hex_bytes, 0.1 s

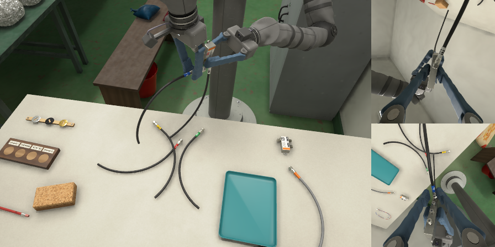R 2 488 572, 10 99 10, -65 -1 76, 18. L 39 464 596, -76 -12 -64, 60 25 -76, 16. Camera 753, -3 78 62, 100 4 0

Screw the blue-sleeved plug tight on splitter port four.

800800800800800800DA97F88307FF7F67FB692FF7
